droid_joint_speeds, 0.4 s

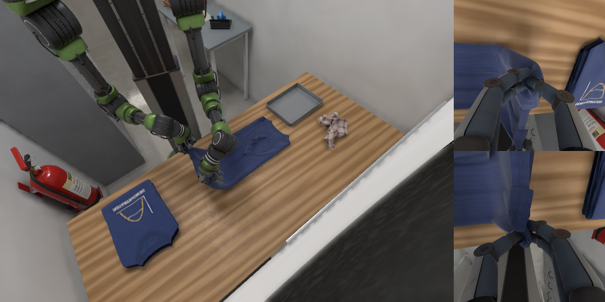R joints -40 -5 112 31 -93 116, 330 42 181, 4 -12 -99, 34 -93 12, 0, tips 0 -14 143, 12 0 145, -12 1 145. L joints -1 4 98 46 -82 113, 524 112 182, 6 -16 -98, 33 -93 18, 0, tips 0 4 145, 12 -6 147, -12 -9 145. Torso joints 785. Base. Camera 934 151 1049, -52 8 -85, 28 96 -8

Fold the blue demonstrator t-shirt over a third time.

[-0.14, 0.07, 0.02, -0.07, -0.03, 0.15, 1.00, 0.000, 0.000, 0.000, 0.000, 0.000, 0.000, 0.000, 0.000, 0.000, 0.13, -0.04, 0.11, 0.08, -0.12, -0.03, 1.00, 0.000, 0.000, 0.000, 0.000, 0.000, 0.000, 0.000, 0.000, 0.000, 0.000, 0.000, 0.000, 0.000]
